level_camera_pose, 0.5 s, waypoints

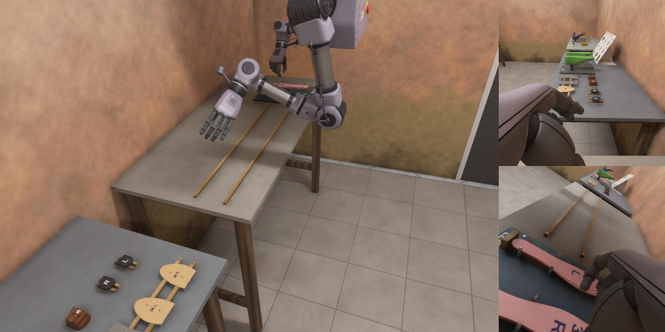R 110 738 1842, 7 100 -4, -49 0 -87, 31, tips 15 15 109, 24 78 111, 5 43 74, -11 40 66, -27 38 59. L -186 575 1046, -61 79 4, 13 5 99, 96, tips 15 12 123, 26 -105 124, 5 -106 125, -16 -106 122, -40 -102 103. Base. Camera 1628, -5 58 81, 100 9 0
R528684710507600496451500413031t500500500i500500500m500500500r500500500l500500500 L454644511439579504513505599096t500500500i500500500m500500500r500500500l500500500 B500500500

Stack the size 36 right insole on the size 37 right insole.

R527676710507599491434498424056t500482515i502518515l500500499
